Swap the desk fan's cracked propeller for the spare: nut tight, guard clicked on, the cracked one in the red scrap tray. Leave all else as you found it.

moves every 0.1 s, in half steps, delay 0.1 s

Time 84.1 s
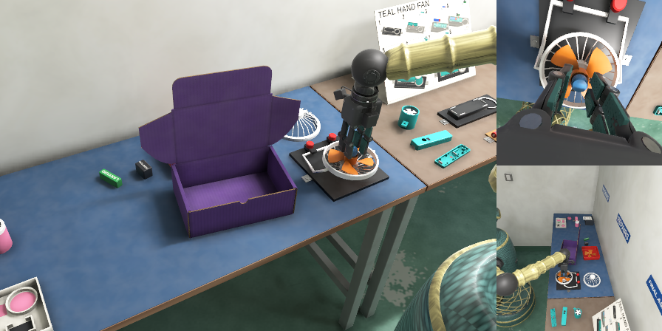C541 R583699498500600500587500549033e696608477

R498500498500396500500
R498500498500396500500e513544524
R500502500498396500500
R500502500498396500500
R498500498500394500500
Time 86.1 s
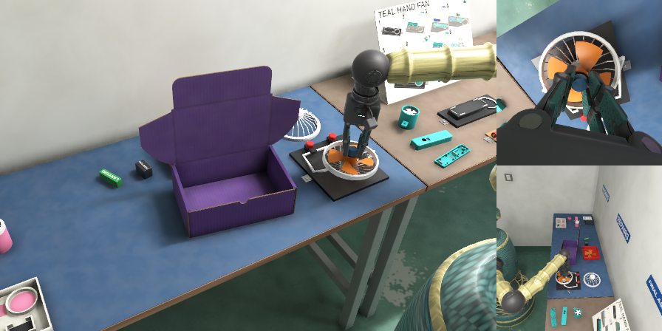C541 R583700498500600500404500528023e702632489

R498498500500604500500
R498498500500606500500e494476488
R498498500502606500500
R498498500502604498500
R498498500500604498500
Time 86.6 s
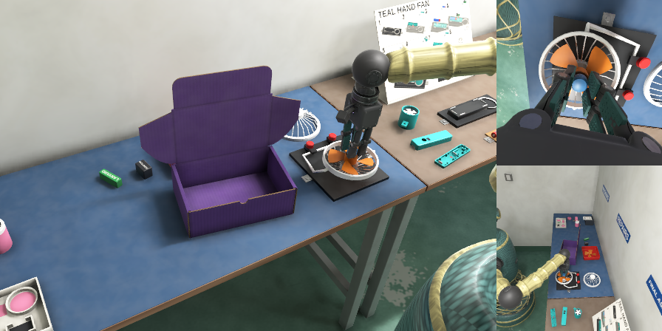C541 R583700498500600500472500596023e701624486

R498498500502604500500
R498498500502606500500e491468484
R498498500502604498500
R498498502502604498500
R498498502502606498500
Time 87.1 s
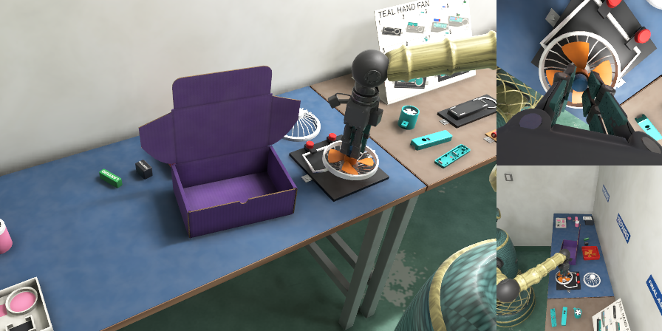C541 R583700498500600499566501575023e699615481

R498498502502604498500
R498498502502604498500
R498498502502604498500
R500498502502604498500e476456472
R500498502502604498500
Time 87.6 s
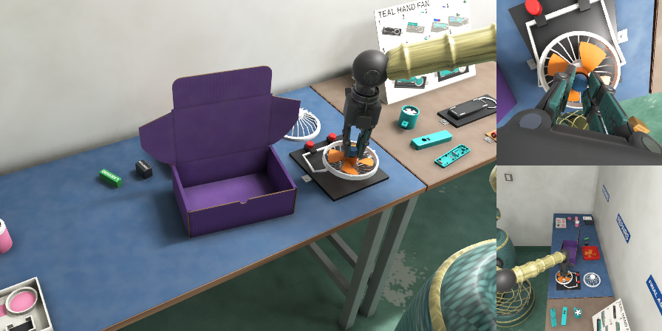C541 R583700498499600499599501484023e694604474

R500498502502604498500
R500498502501604496500
R500498500501604496500
R500498500500604498500
R500498500500600498500
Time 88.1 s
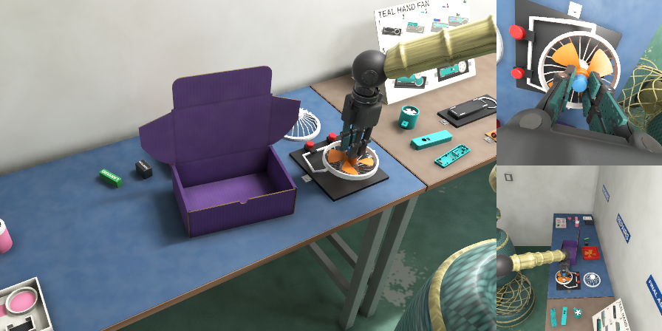C541 R583700498499600499540500408023e686590465

R500498500500582498500
R500496500500560498500
R500496500500532498500
hold
hold
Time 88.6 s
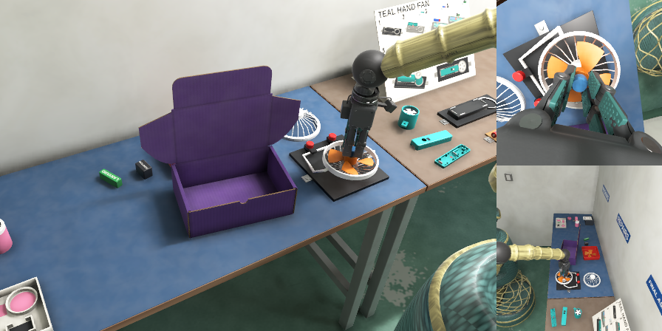C541 R583700498499600500484500401023e677580455

R500498500500466498510
R500498500500432498500
R500498500500410500500
R500500500500398500500
R500502500498394500500
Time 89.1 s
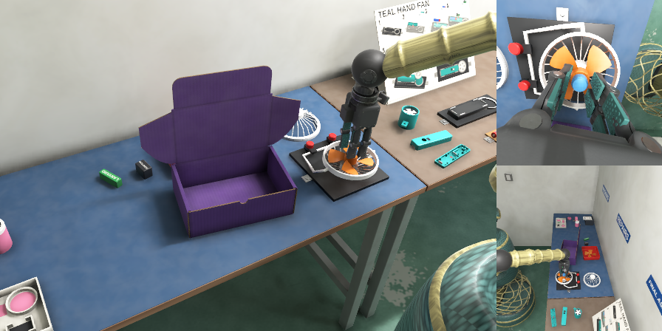C541 R583700498500600500538500407033e683586461

R498500498498392500500
R498500498500390502500
R500500500500392502500e534558541
R500502500498392500500
R500502500498392500500
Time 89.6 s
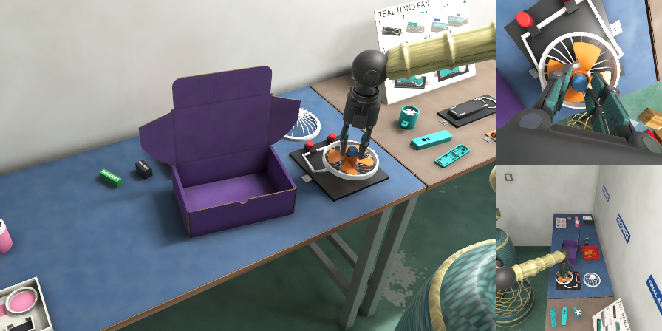C541 R583699498500600500599500486033e693601473

R498500500500392500500
R498498498500392500500
R500500498500394500500
R500502500498398502500
R500500500498398502500
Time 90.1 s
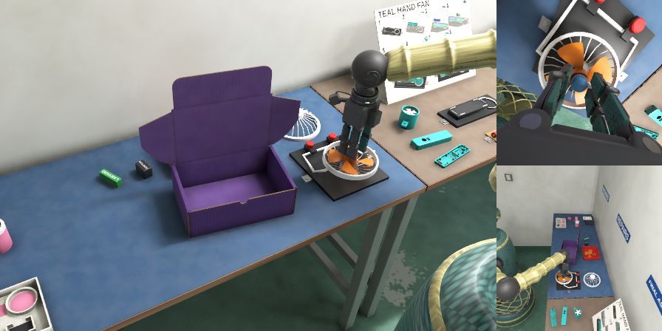C541 R583700498500600500563500578033e698613480

R500500500500396500500
R498500498500396500500
R498500498498398500500e506538518
R498500500498398500500
R500500500500398500500
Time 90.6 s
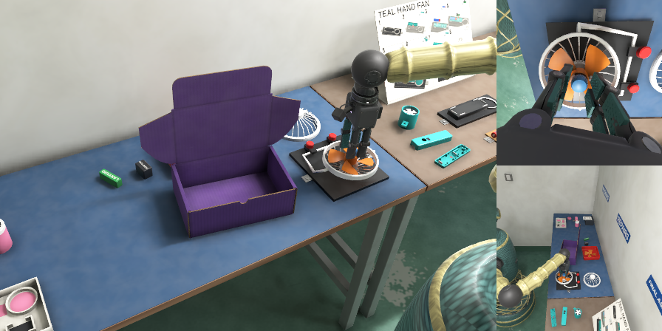C541 R583700498500600500469500595033e701623485

R500500500500396500500
R498500500498396500500
R498500500498398500500
R500500498500396500500
R500500498500402502500
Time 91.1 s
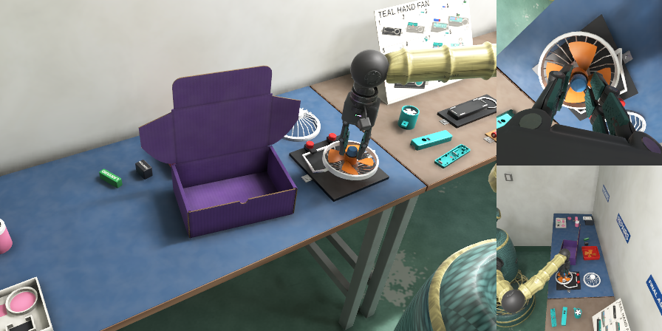C541 R583700498500600500404500526033e702631489

R500500500498414500500
R500500500500450500485
R498500500500512500500e500504502
R498498498500564500500
R498500500500590500500
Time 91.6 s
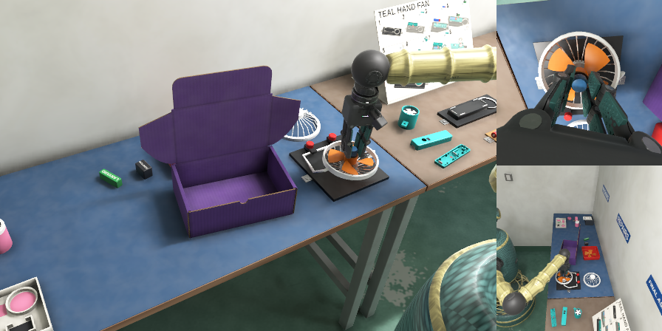C541 R583700498500600500400500492023e703635490

R498500500502600500500
R498500500502602498494
R498500500500604500500
R498500500500604500500
R498500500500604498500e494476490
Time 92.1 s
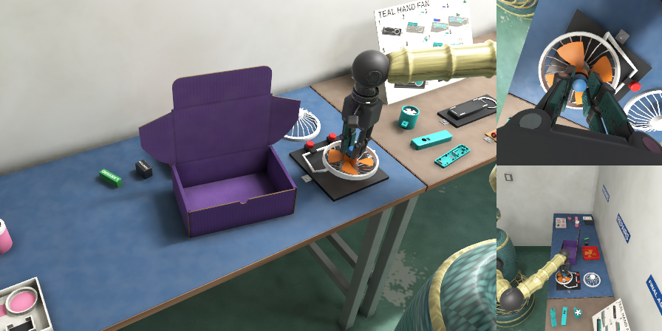C541 R583700498500600500436500577023e702628487

R498500500500604498500
R498500500500604500500
R498500500500604500500
R498500500502604498500
R498500500502602498500
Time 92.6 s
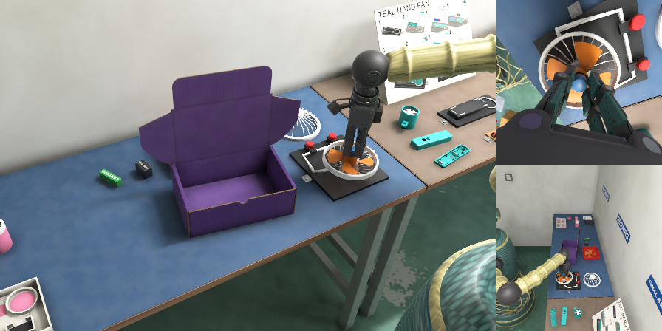C541 R583700498500600500530500595023e700620484

R498500500500602500500
R498500500502606500500
R498500500502608498500e484462480
R498500500500608498500
R498500500500608498500
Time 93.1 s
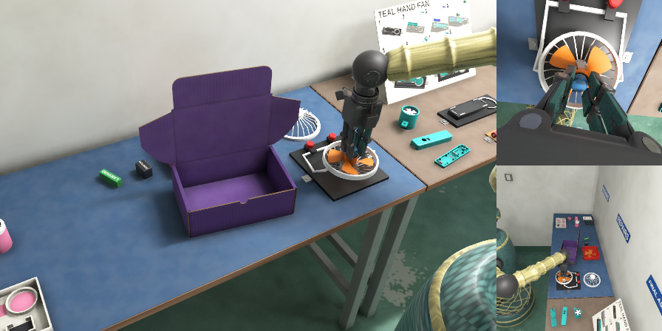C541 R583700498500600500597500525023e697610478

R498500500502608498500
R498500500502608498500
R498498500500608498500
R498498500500608498500
R498498500500608498500
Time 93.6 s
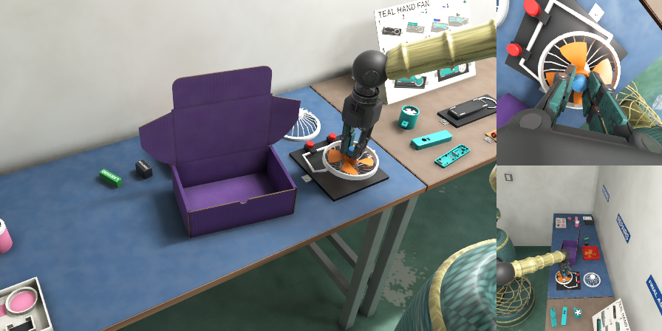C541 R583700498499600500571500429023e691597470

R500498500500608498500
R500498500500596498500
R500498500500582498500
R500498500500550498500
R500498500500518498500
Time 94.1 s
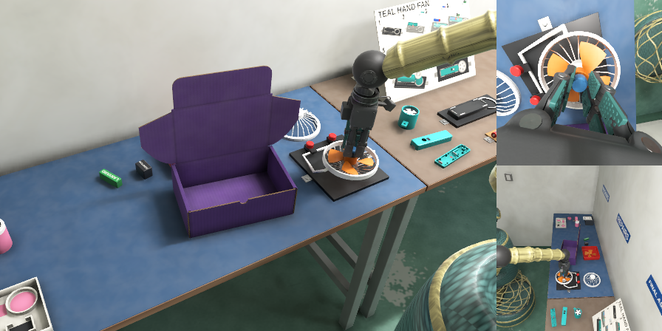C541 R583700498499600500490500401023e680583458

hold
hold
R500498500500476498510
R500498500500450498500e526528529
R500500500500424500500
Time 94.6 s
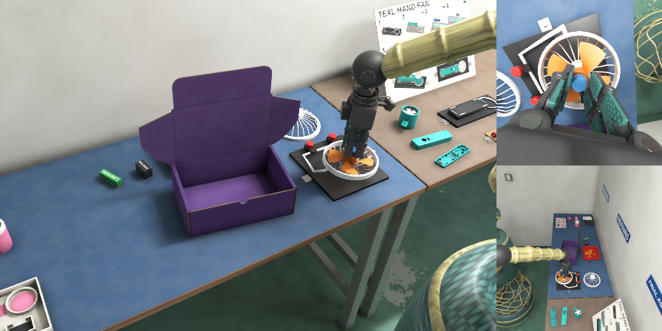C541 R583700498500600500499500400033e679583458

R500502500498402500500
R498500500498392500500
R498500500500392500500
R500500500500392500500
R500500500498392500500
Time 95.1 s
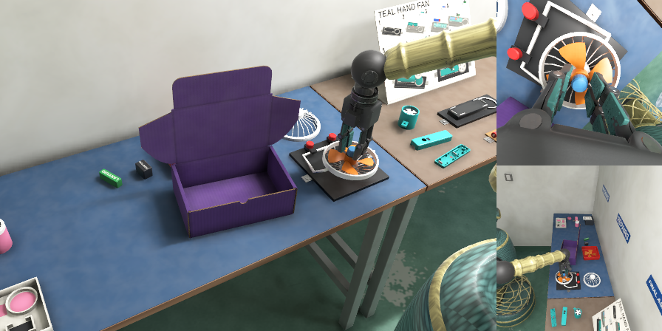C541 R583700498500600500581500441033e690596469

R498502500498394502500
R498502498498394502500
R500500498500392500500
R500500500500392500500
R500500500500394500500
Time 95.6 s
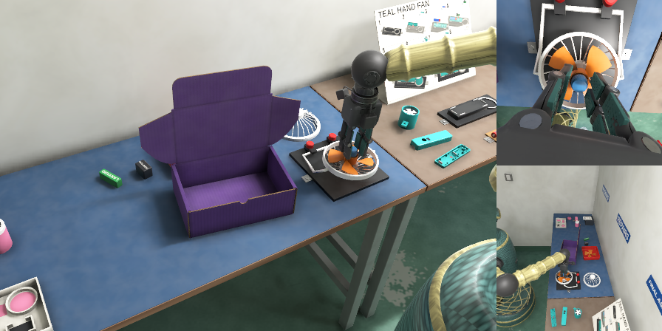C541 R583700498500600500592500539033e696609478

R500500500498396500500
R498500498498398500500
R498500500500398502500
R498500500498398502500e512540519
R500500498498398500500
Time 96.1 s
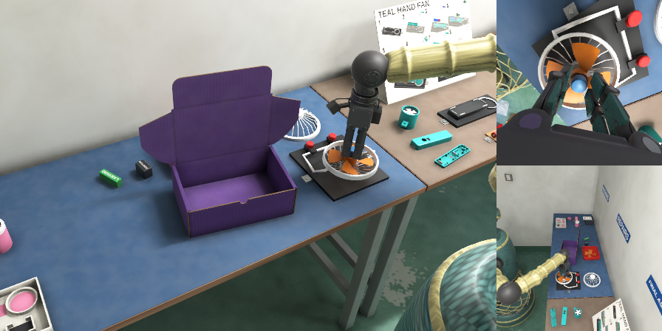C541 R583700498500600500517500599033e700619483

R498502500500398500500
R500500500500398500500
R500498500500398500500
R500500500498398500500
R498500498498398500500
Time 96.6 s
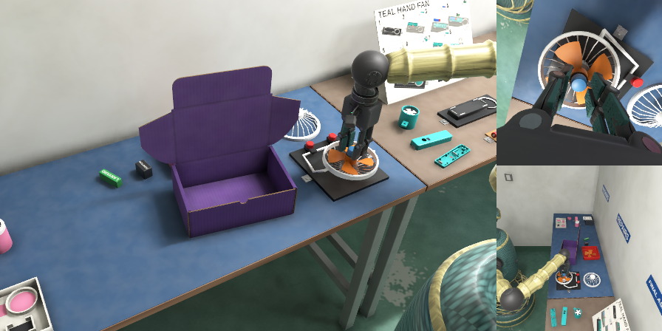C541 R583700498500600500428500569033e702628487

R498500498500396500500e505532513
R500500500500406500500
R500502500498426500500
R498500498498462500467
R498498498500510500500
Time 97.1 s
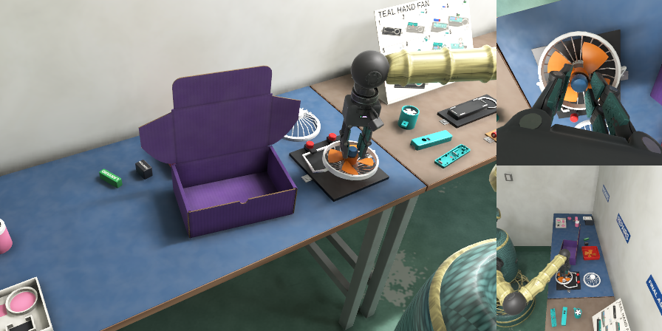C541 R583700498500600500400500494032e703635490

R500498500502554500500
R498500500502584500500
R498500500500598500500
R498500500500604500500
R498500500502604500500
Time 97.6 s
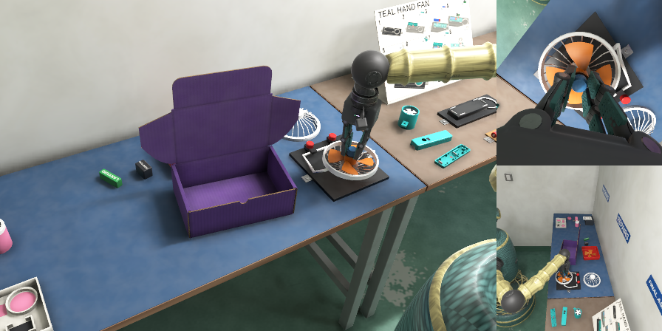C541 R583700498500600500417500555022e702631489

R498500500502604498500e496476489
R498500500500602498500
R498498500502602500500
R498498500502604498500
R498498500502604498500
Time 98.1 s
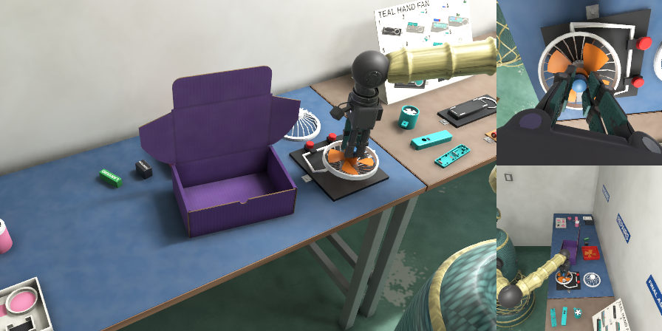C541 R583700498500600500501500600022e701624485

R498498500502604498500
R498498500502602498500
R498498500502602498500e489466483
R498498500502606498500
R498498500502608498500
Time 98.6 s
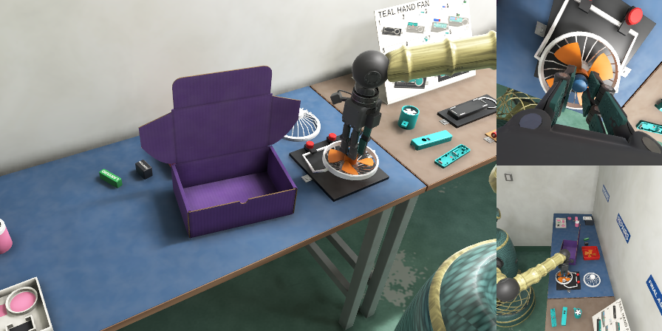C541 R583700498499600499585501553022e699614480

R498498500503608497500
R498498500501606496500
R498498500500594498500
R498498500500578498500
R498498500500570498500
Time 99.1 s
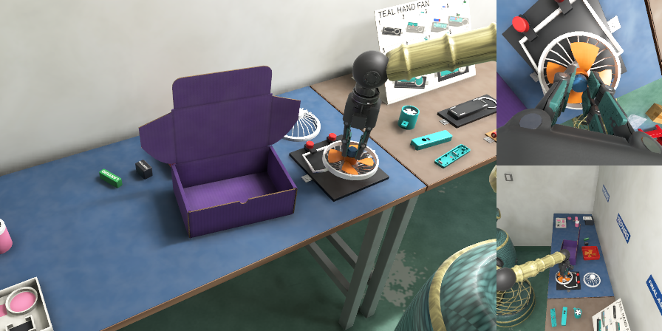C541 R583700498499600500592501461022e694603473

R498498500500568498500
R498498500500568498500
R498498500500568498500e476470480
R498498500500554498500
R498498500500536498500
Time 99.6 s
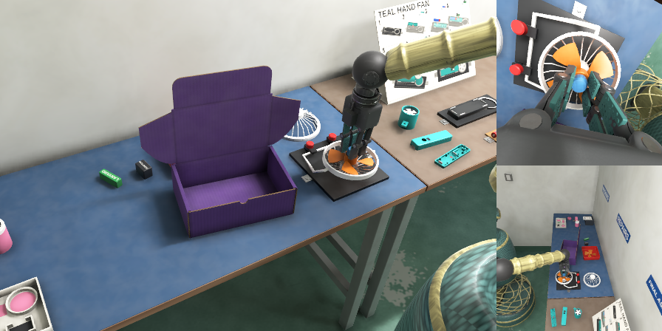C541 R583700498499600500551500414022e689594467

R498498500500522500500
hold
hold
R498498500500506500521
hold
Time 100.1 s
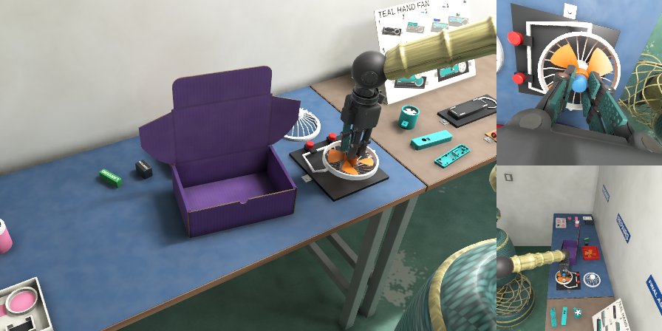C541 R583700498500600500542500409022e687591466

hold
hold
R500498500
hold
R500488500502496500500
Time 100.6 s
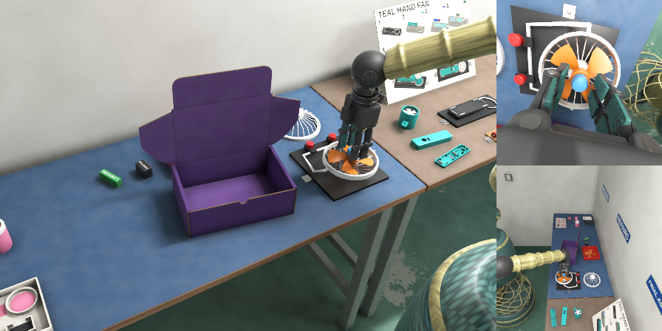C541 R583700498500600500540500408043e686591465

R498458502503488503500
R493432513510470509510
R483424537522442513500
R474432560531422515523
R467452572538416515500
